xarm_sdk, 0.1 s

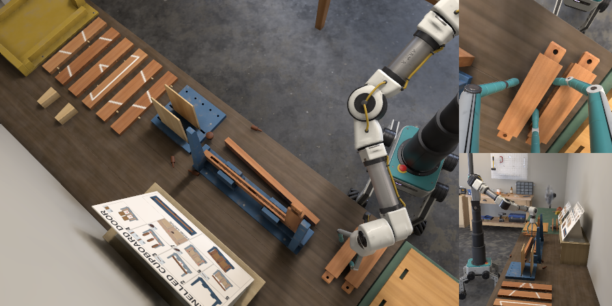R 638 -182 816, -1 0 -100, 26 97 0, 79, tips 0 -46 199, 40 23 199, -40 23 199. Base. Camera 955 -377 2255, -29 -23 -93, -45 89 -8
arm.set_servo_cartesian([637.9, -182.1, 816.1, -179.7, -0.3, 164.9])
arm.set_gripper_position(385)
arm.move_thumb(0.0, -46.0, 199.4)
arm.move_index(40.2, 23.2, 199.3)
arm.move_middle(-39.7, 22.7, 199.4)
base.move(0.0, 0.0, 0.0)

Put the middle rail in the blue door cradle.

arm.set_servo_cartesian([638.0, -182.1, 816.3, -179.8, -0.3, 164.9])
arm.set_gripper_position(363)
arm.move_thumb(0.0, -39.6, 199.4)
arm.move_index(34.8, 20.3, 199.3)
arm.move_middle(-34.4, 19.8, 199.4)
